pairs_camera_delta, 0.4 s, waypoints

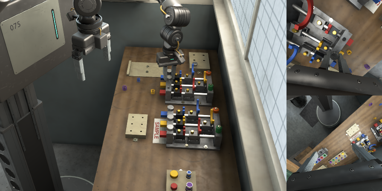R -144 -87 992, 0 78 63, 53 -54 65, 110. L 115 -84 1493, 0 78 63, -97 16 -19, 25. Base. Camera 964, 0 -78 -63

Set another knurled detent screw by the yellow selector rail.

R: position x=+0 y=+0 z=+0 rotation rx=-0.4 ry=-0.1 rz=+0.2 | L: position x=-1 y=+2 z=+0 rotation rx=+0.0 ry=+42.7 rz=+34.8 grip=-25 | base forward=+0 left=+0 turn_left=+0.0
